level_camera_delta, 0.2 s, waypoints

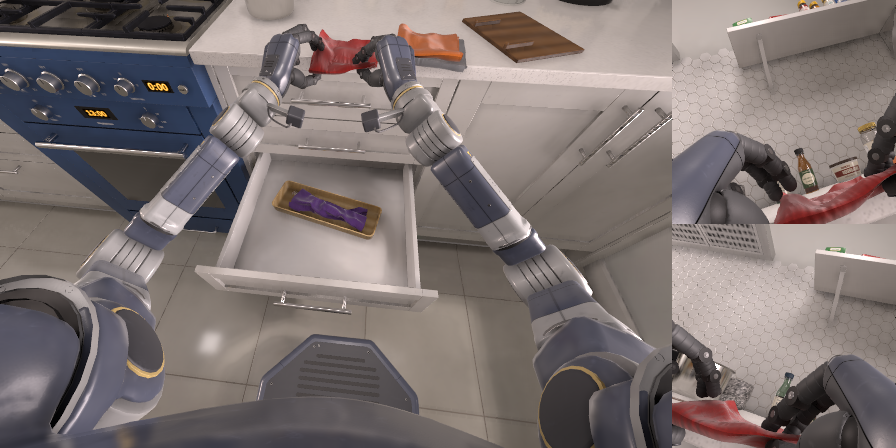R 52 259 551, -46 41 78, 2 -88 47, 0, tips 15 37 125, 25 50 125, 4 52 126, -10 43 56, -22 42 51. L -41 263 569, 55 40 73, -2 89 -46, 35, tips 15 -22 124, 24 -72 125, 6 -72 125, -10 -40 66, -21 -39 60. Base. Head 6 57. Camera 703, 0 84 54, 100 0 0

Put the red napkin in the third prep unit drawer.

R500500500t503524491i496489495m502489494r500500500l500500500 L501497498500500500492t500497500i500505500m500505500r500500500l500500500 B500500500
